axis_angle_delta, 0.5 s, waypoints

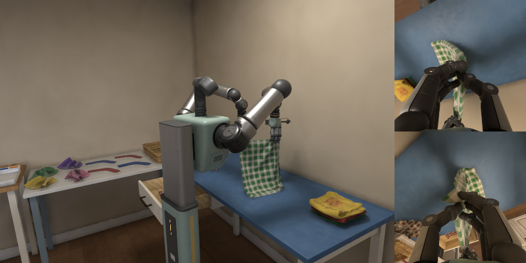R 563 -84 1146, -1 2 -100, -57 -82 -1, 0, tips 0 -4 141, 23 4 144, 0 14 147, -23 2 143. L 400 23 1147, 5 -2 -100, 55 84 1, 0, tips 0 4 142, 23 1 142, 0 -14 148, -23 -5 145. Base. Camera -759 -1099 1559, 57 80 -21, 81 -59 -5

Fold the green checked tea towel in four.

right position: -3.9 -3.1 6.6; rotation: 0.04 -0.14 -0.99 20.2; thumb: 0.0 1.4 -0.8; index: 0.0 -0.7 -0.3; middle: 0.0 -1.6 -0.6; ring: 0.0 -0.4 -0.2
left position: 0.9 2.1 6.5; rotation: 0.05 -0.17 -0.98 19.9; thumb: 0.0 -1.6 -0.9; index: 0.0 0.1 0.0; middle: 0.0 1.8 -0.7; ring: 0.0 0.9 -0.4
base: 0.0 0.0 0.0
